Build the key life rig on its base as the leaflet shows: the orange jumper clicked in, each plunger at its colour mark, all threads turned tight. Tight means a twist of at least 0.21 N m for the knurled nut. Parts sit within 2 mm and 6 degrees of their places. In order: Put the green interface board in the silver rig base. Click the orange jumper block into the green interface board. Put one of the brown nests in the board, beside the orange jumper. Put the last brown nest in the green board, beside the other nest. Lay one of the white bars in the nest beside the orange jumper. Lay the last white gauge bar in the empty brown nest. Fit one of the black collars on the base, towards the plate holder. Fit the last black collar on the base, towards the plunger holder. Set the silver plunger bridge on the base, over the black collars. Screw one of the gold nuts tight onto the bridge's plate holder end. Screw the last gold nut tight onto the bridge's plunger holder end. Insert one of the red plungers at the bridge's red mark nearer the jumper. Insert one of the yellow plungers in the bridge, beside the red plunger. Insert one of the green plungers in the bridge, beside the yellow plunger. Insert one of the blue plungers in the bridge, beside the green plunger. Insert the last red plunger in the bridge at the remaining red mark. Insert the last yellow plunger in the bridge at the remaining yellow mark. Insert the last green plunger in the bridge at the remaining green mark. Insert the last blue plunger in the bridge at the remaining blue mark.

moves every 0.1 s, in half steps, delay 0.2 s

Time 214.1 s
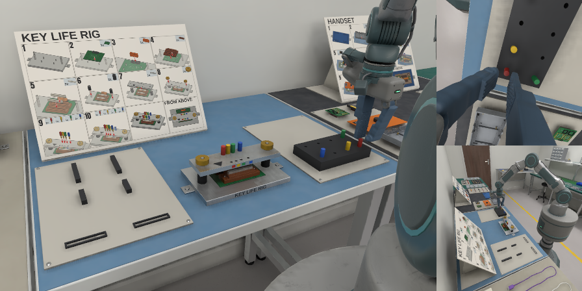C527 R588590438500600501454499589020e566465367

R499504494
hold
R500496497
hold
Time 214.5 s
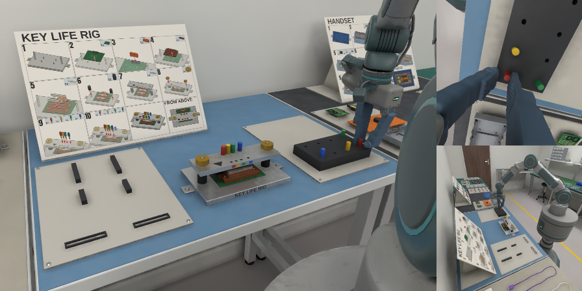C527 R588593438500600501454499589020e567467368

R498498499500500500488
hold
hold
hold
hold
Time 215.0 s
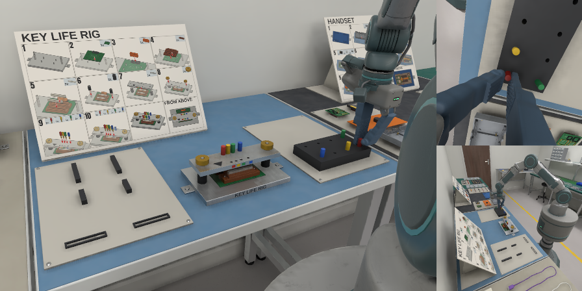C527 R589593438500600501454499589009e567467368

R498496499500500500497
hold
hold
R500478497
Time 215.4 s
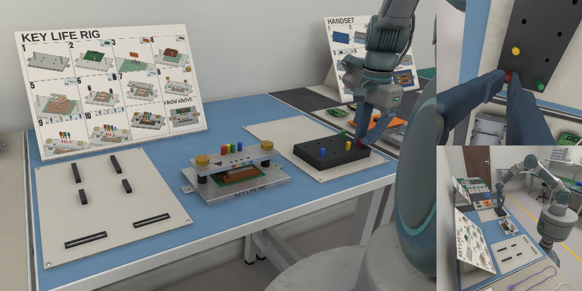C527 R588593438500600501454499589008e567467368

R497458497
R488442493
R473440486
R445446476
